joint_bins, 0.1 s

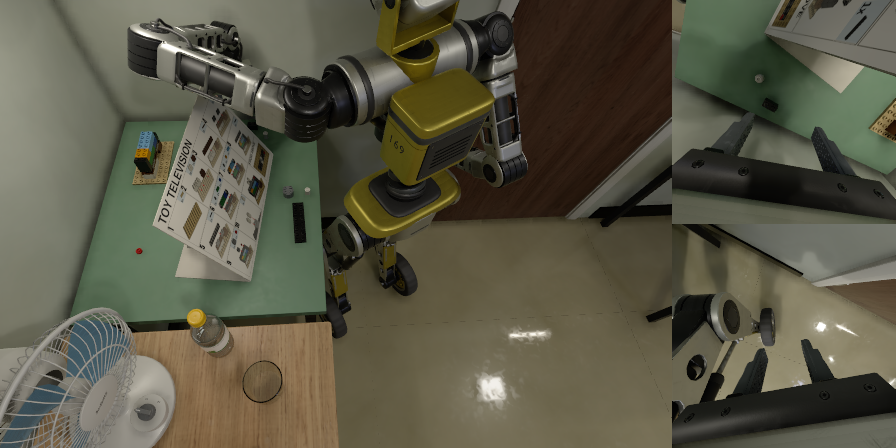R joints -44 0 9 101 8 -58 -21, 85 -271 575, 0 0 -100, 18 -98 0, 48. L joints 102 42 -125 96 -83 63 -143, 460 227 881, 0 0 -100, 22 97 0, 80. Torso joints 429. Base. Camera -423 468 1677, 42 -30 -86, -52 -85 4

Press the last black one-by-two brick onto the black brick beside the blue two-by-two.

128 128 128 128 128 128 128 110 123 123 128 127 125 124 118 186 128 128 128 128
